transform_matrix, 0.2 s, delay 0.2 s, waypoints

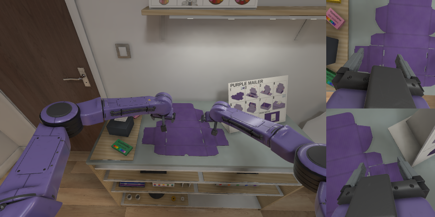R 744 -120 897, 57 -1 -82, 14 -98 12, 94. L 647 150 937, 45 10 -89, 11 -99 -5, 94. Base. Head 14 41. Camera 133 21 1465, 74 19 -65, 24 -97 0
right matrix: 0.807 0.143 0.572 0.744 0.184 -0.983 -0.013 -0.120 0.561 0.115 -0.820 0.897; gripper: 0.094
left matrix: 0.884 0.114 0.453 0.647 0.077 -0.992 0.099 0.150 0.461 -0.052 -0.886 0.937; gripper: 0.094
base: 0.000 0.000 0.000
head: 0.247 0.707

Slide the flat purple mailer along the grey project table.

right matrix: 0.807 0.143 0.572 0.744 0.184 -0.983 -0.013 -0.121 0.561 0.116 -0.820 0.898
left matrix: 0.826 0.257 0.502 0.674 0.164 -0.961 0.222 0.214 0.540 -0.101 -0.836 0.905
base: 0.000 0.000 -0.001
head: 0.232 0.712
